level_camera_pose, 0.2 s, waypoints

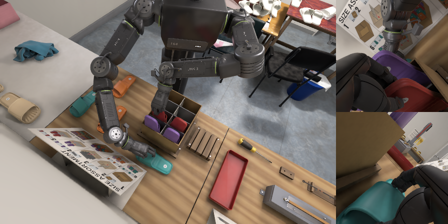R -12 846 262, 32 94 -10, 90 -34 -26, 51, tips 13 9 105, 19 74 105, 5 72 105, -9 36 47, -18 35 42. L 29 698 422, 13 99 -3, 47 -4 88, 7, tips 12 -28 105, 20 -48 105, 5 -49 105, -9 -36 47, -18 -35 43. Base. Camera 1690, 9 86 51, 99 -11 0
R497712316532594490590466474051t500500500i500500500m500500500r500500500l500500500 L507675356513599497547496588007t500500500i500500500m500500500r500500500l500500500 B500500500

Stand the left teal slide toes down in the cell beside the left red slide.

R497709315532594490590466474036t501515499i500492500m500493499 L507675356513599497547496588000t502487496i499507497m500505497
